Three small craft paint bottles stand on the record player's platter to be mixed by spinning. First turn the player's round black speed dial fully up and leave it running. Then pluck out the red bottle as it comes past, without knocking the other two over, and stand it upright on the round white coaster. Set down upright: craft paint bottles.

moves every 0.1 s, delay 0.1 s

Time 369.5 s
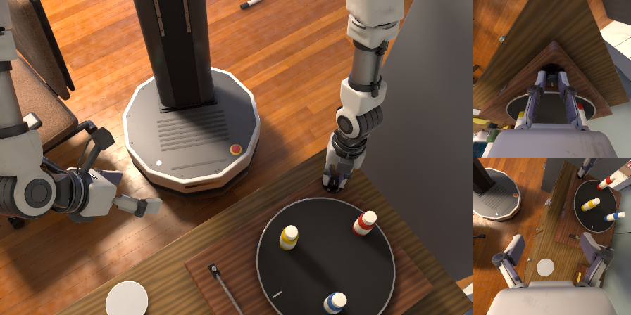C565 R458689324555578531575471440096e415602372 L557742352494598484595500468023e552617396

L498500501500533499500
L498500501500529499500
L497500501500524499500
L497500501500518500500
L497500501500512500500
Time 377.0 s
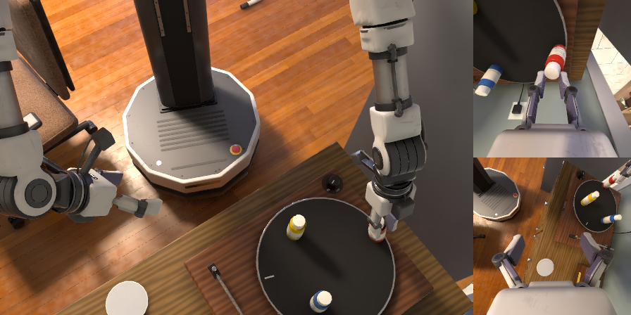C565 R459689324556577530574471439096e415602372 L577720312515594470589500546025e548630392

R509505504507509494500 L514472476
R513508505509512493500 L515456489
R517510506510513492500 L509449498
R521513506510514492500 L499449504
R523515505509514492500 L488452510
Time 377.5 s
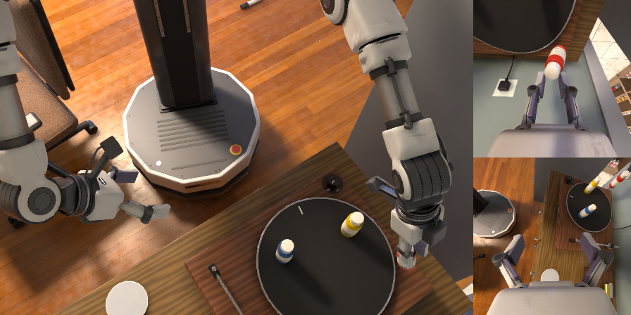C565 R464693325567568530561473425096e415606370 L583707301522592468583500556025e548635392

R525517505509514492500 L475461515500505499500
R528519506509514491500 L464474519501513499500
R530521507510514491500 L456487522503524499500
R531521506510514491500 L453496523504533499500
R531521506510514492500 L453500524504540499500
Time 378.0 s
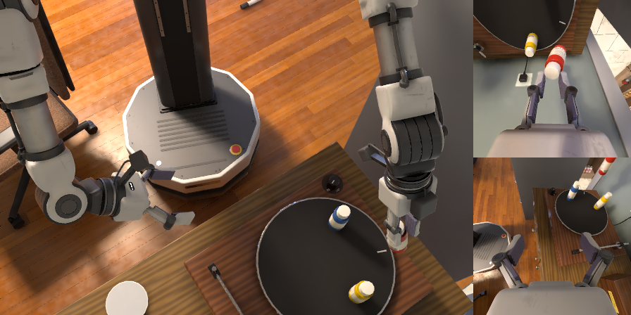C565 R477702327581554523538480410096e420615369 L571691308518592465591498542025e543605396

R532521506509514492500 L452501524504543499500
R531519506509514492500 L453501523504544499500
R530518506509514491500 L452501523504544499500
R528515505509513492500 L451501523504544499500
R527513504507511493500 L451501523504544499500
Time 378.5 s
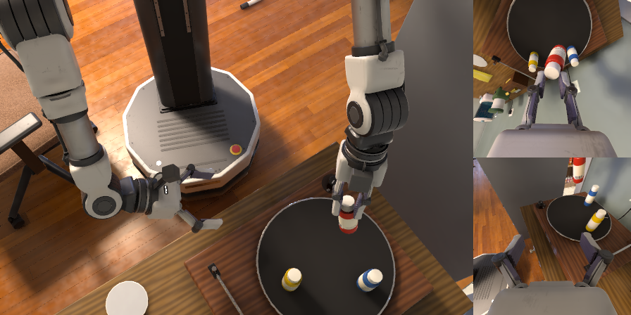C565 R494713329592538509512494401096e430629370 L546692320494594467594494466025e535592400

R525509503505508496500 L452502522504544499500
R523507503502505498500 L453506520504544499500
R521505503 L458512516504544499500
R518504502 L463518512504544499500
R515503501 L469521508504541499500
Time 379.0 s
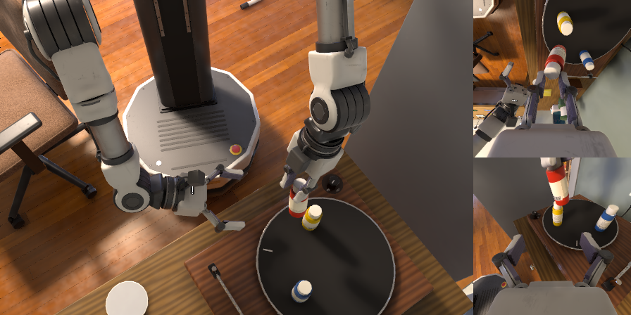C565 R506717330594533502503500400096e437636372 L524695329479596485547496412025e525594398

R513501501 L476520504503536499500
R510501502 L482517502502526500500
R507500503 L486515502501514500500
R504500502 L489511502500506500500
R501499502 L492508502
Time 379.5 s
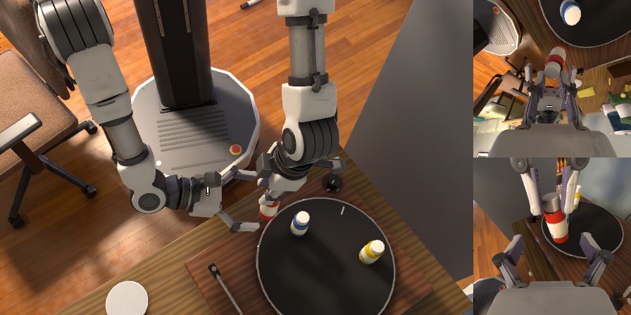C565 R512718330594533502502500400096e440638374 L514704330476597500503500400025e520603394

L495505501
L497502501
hold
hold
hold
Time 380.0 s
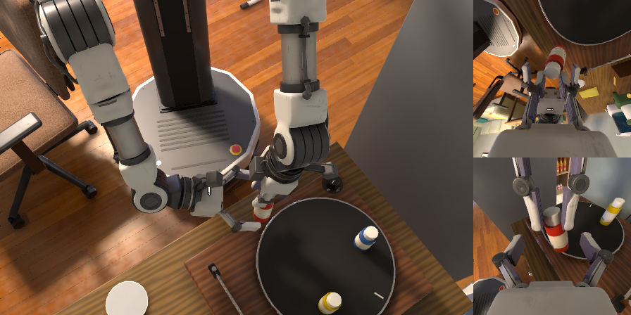C565 R512719330594533502502500400096e440638374 L513706330476597500502500400025e520605393

hold
hold
L499498502500500500490
hold
hold
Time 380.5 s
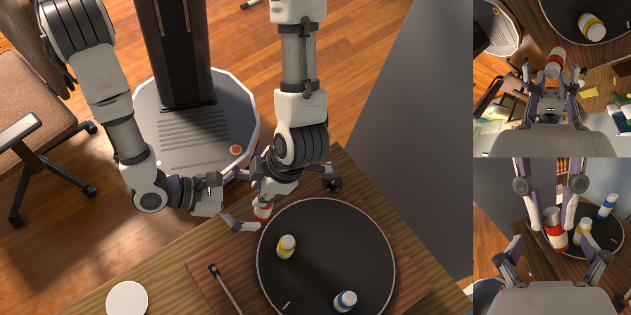C565 R512719330594533502502500400096e440638374 L513706330476597500502500400025e520604393

L499499501
hold
hold
hold
R501500497500500499460
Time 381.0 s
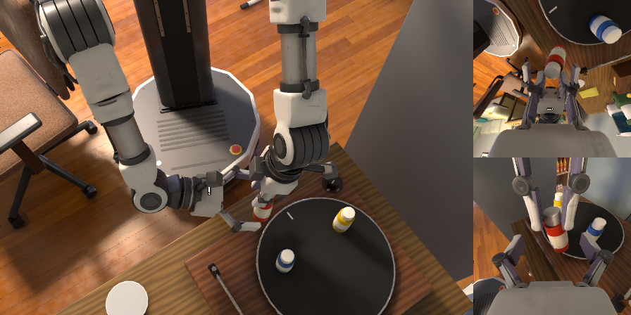C565 R512719330594533502502500400096e440638374 L512706330476597500502500400025e520604393

R502501493500500499460
R501501493500500500460
R500500498500500500460
R500499501500500500476
hold
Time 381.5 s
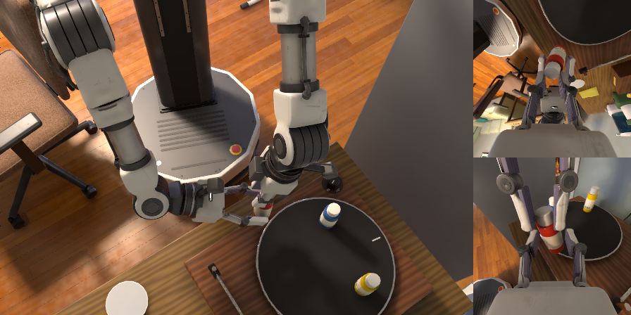C565 R513719328595532502503500400038e439641373 L512706330476597500502500400024e520604393

hold
hold
hold
hold
hold
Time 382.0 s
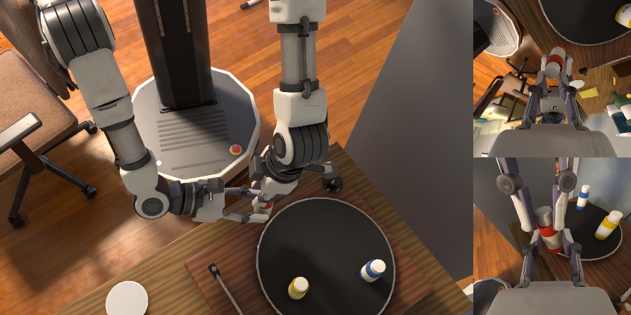C565 R513719328595533502502500400036e439641373 L513706330476597500502500400024e519604393

hold
hold
hold
hold
hold
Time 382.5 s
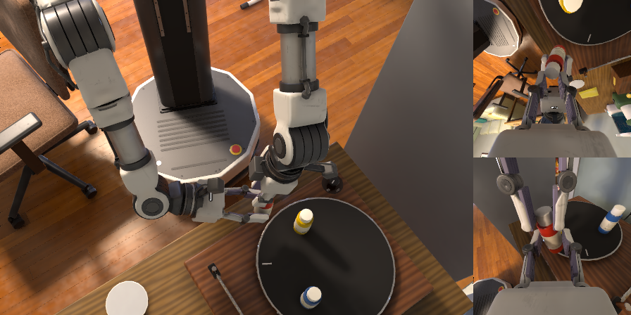C565 R513719328595532502502500400036e439641373 L513706330476597500502500400024e519604393

hold
hold
hold
hold
hold
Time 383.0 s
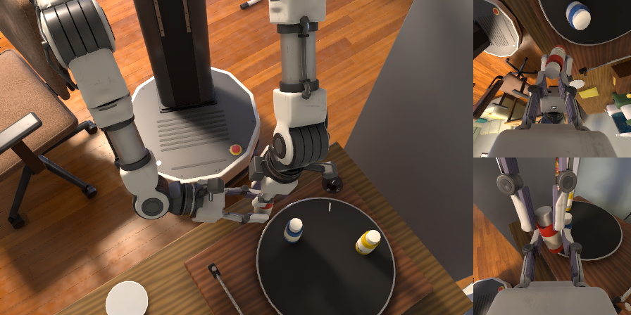C565 R513719328595532502502500400036e439641373 L513706330476597500502500400024e519604393

hold
hold
hold
hold
hold
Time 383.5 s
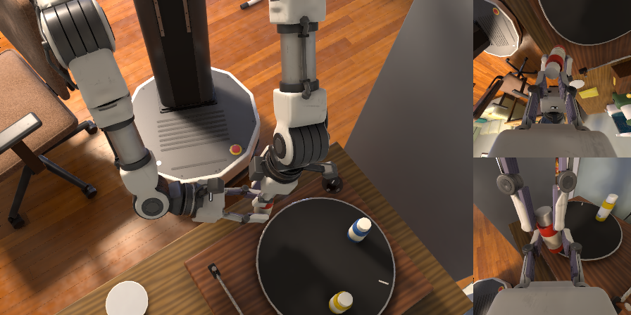C565 R513719328595532502502500400036e439641373 L513706330476597500502500400024e519604393

hold
hold
hold
hold
hold
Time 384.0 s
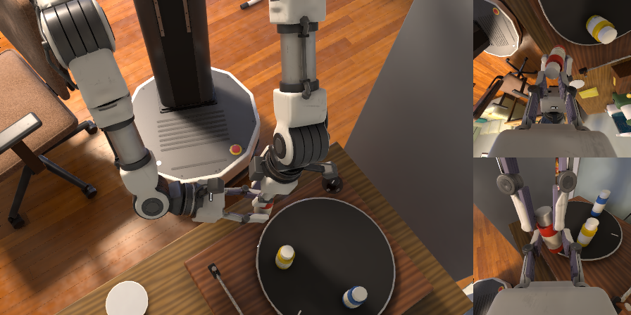C565 R513719328595532502502500400036e439641373 L512706330476597500502500400024e519604393

hold
hold
hold
hold
hold
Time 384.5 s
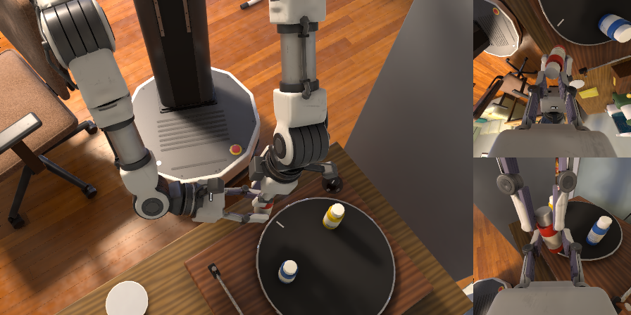C565 R513719328595532502502500400036e439641373 L512706330476597500502500400024e519604393

hold
hold
hold
hold
hold
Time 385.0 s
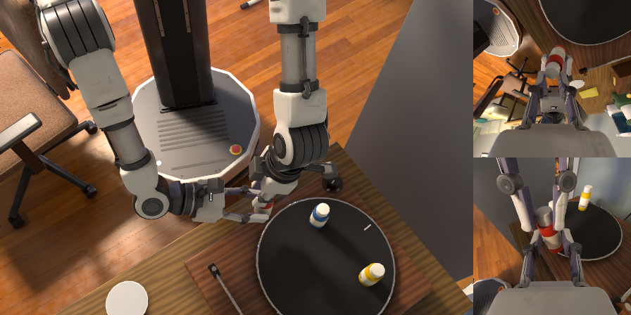C565 R513719328595532502502500400036e439641373 L512706330476597500502500400024e519604393

hold
hold
hold
hold
hold
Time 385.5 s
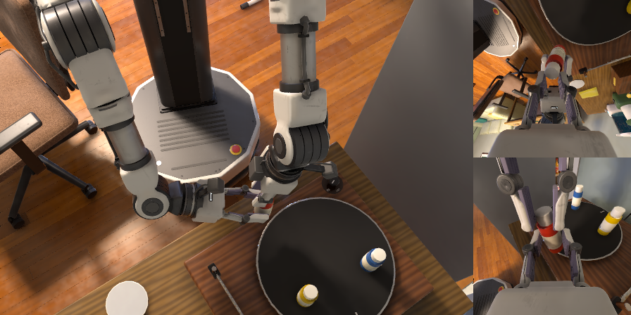C565 R513719328595532502502500400036e439641373 L512706330476597500502500400024e519604393

hold
hold
hold
hold
hold
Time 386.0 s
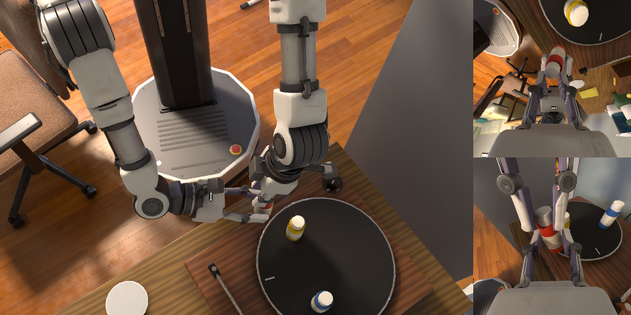C565 R513719328595532502502500400036e439641373 L512706330476597500502500400024e519604393

hold
hold
hold
hold
hold
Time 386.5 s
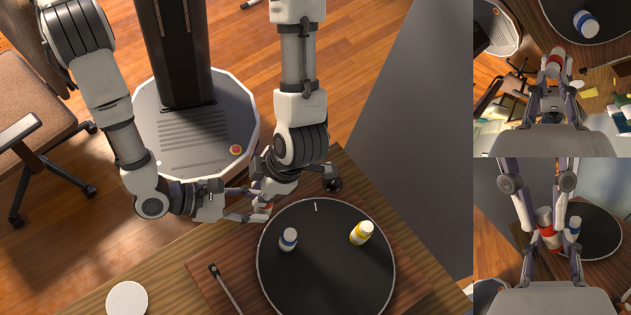C565 R513719328595532502502500400036e439641373 L512706330476597500502500400024e519604393

hold
hold
hold
hold
hold
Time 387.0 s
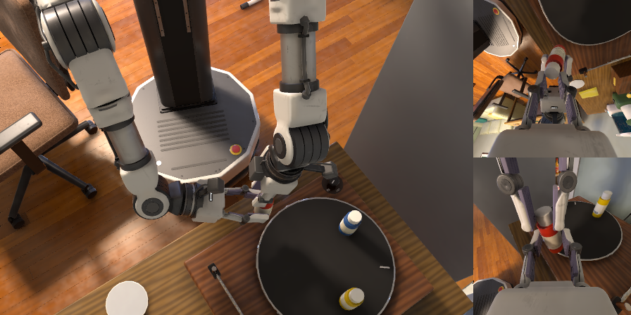C565 R513719328595532502502500400036e439641373 L512706330476597500502500400024e519604393

hold
hold
hold
hold
L499499502500500500539
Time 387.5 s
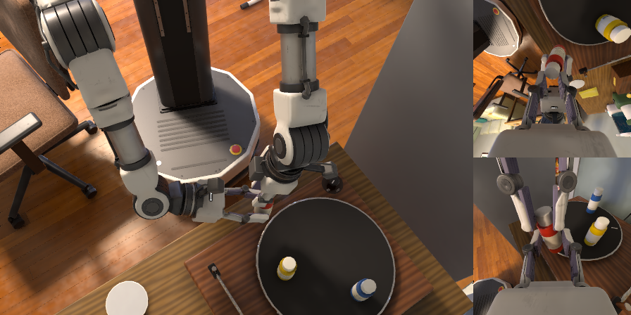C565 R513719328595532502502500400036e439641373 L512706330476597500502500400024e519604393

hold
hold
hold
L499498501
R496499502 L500489501
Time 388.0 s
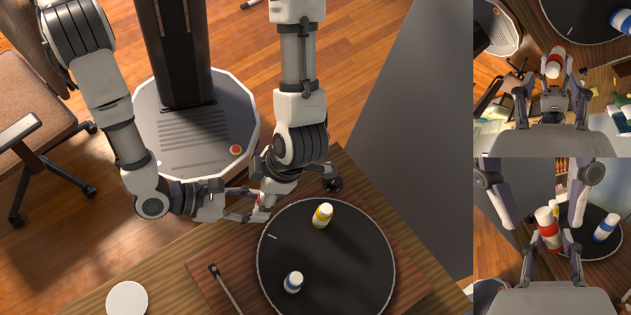C565 R513719328595533503503500400036e439641373 L512706330476597500502500400063e519604393

R492500502 L501479502
R485501501 L509475509
R478502500 L518478518
R468503495500503500500 L525485525
R458505489500507500500 L528492527
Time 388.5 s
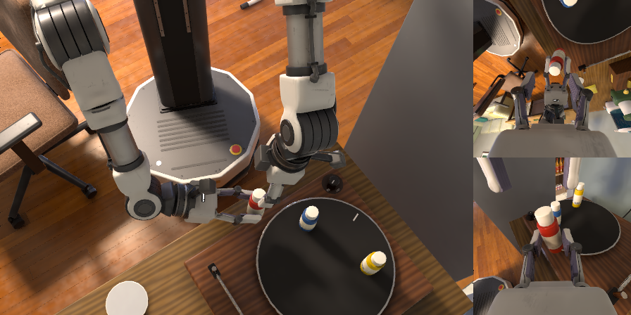C565 R506721327595532502502500400036e434640371 L517697334476597499502500400063e523594398

R449506480500513500500 L526497524500500500500
R443507471500518500500 L522498521
R441507465500520500500 L515499516
R440507463500521500500 L510498512
R440507463500522500500 L506499508
